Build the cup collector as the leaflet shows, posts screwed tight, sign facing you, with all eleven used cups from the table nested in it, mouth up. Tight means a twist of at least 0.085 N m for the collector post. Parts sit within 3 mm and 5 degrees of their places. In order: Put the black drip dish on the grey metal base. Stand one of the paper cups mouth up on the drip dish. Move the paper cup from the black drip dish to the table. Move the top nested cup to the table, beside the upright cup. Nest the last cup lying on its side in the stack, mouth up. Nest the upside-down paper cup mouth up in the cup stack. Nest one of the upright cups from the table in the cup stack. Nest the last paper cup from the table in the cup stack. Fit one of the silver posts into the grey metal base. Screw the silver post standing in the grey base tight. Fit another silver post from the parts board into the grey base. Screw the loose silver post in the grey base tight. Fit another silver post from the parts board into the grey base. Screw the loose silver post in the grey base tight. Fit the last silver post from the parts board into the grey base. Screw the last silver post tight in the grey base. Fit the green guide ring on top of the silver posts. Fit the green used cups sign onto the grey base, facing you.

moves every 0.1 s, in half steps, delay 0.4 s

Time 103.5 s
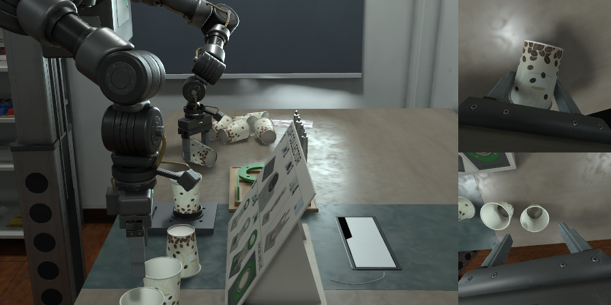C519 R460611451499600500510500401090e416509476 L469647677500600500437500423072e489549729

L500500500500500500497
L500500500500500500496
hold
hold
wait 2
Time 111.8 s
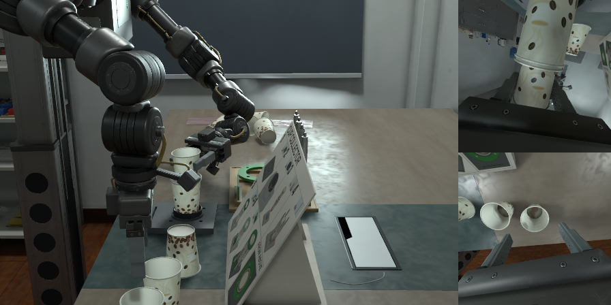C519 R460611451499600500510500401090e415509476 L468616569446511416584499446059e473570672

hold
hold
hold
L505492507
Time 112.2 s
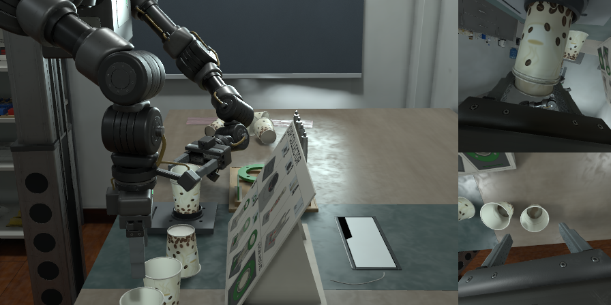C519 R460611451499600500510500401090e415509476 L468618568446511416584499446086e473570670

L509484518502498500500
L519478539504496499500
L525476558507496495497
L533480580512492492496
L537488597516490491500
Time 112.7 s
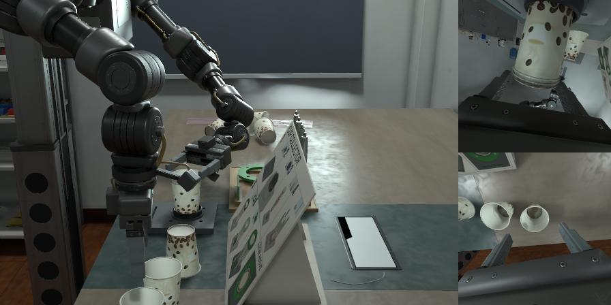C519 R460611451499600500510500401090e415509476 L469617569446511416584499446088e474570673

L540498606518488491500e514496623
L539502608518488489500
L539506610520486490500
L537506608520486490500
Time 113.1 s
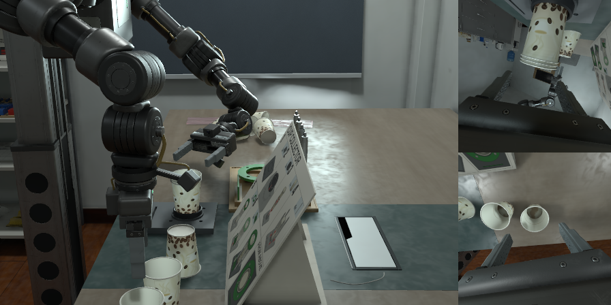C519 R460611451499600500510500401090e415509476 L473613579450518415586499449084e477572688

L537506610522486490500
L537506610522488492497
L539506610522488492500
L539506608522488492496
